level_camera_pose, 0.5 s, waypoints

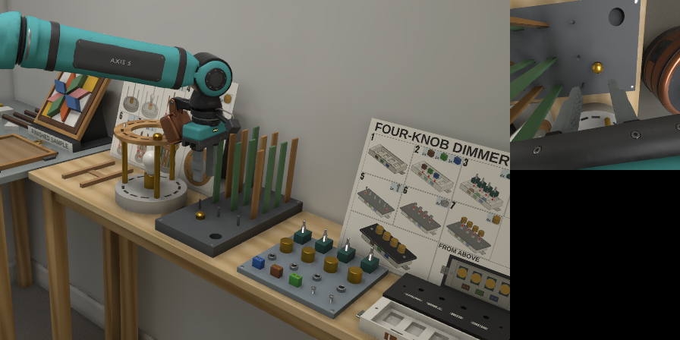R -80 482 1200, 0 100 0, -52 0 -85, 36. Camera 619, 3 36 93, 100 -7 0
R480621550500600500448500415036

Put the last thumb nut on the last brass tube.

R479634549500600500474500403036
